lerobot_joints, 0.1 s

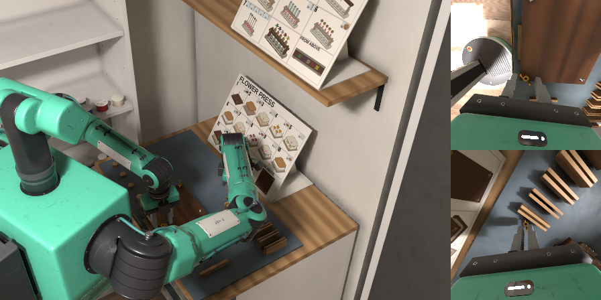R joints 63 3 -71 48 59 -84 -74, 719 -18 57, 0 0 -100, -89 -45 0, 9. L joints 72 28 -101 112 68 -78 150, 452 59 88, 0 -1 -100, 88 -47 0, 38. Torso joints 771. Base. Camera -385 -789 1366, 62 45 -64, 59 -81 0
{"right_j1.pos": 63.3, "right_j2.pos": 3.1, "right_j3.pos": -71.2, "right_j4.pos": 48.3, "right_j5.pos": 58.9, "right_j6.pos": -83.9, "right_j7.pos": -74.2, "right_grip.pos": 8, "left_j1.pos": 72.5, "left_j2.pos": 28.0, "left_j3.pos": -101.0, "left_j4.pos": 112.2, "left_j5.pos": 67.7, "left_j6.pos": -78.3, "left_j7.pos": 150.0, "left_grip.pos": 35, "t1.pos": 770.8, "forward.pos": 0.0, "left.pos": 0.0, "turn_left.pos": 0.0}

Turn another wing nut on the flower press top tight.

{"right_j1.pos": 63.3, "right_j2.pos": 3.1, "right_j3.pos": -71.2, "right_j4.pos": 48.3, "right_j5.pos": 58.9, "right_j6.pos": -83.9, "right_j7.pos": -74.2, "right_grip.pos": 9, "left_j1.pos": 72.5, "left_j2.pos": 28.1, "left_j3.pos": -101.0, "left_j4.pos": 112.2, "left_j5.pos": 67.8, "left_j6.pos": -78.3, "left_j7.pos": 149.9, "left_grip.pos": 4, "t1.pos": 770.8, "forward.pos": 0.0, "left.pos": 0.0, "turn_left.pos": 0.0}
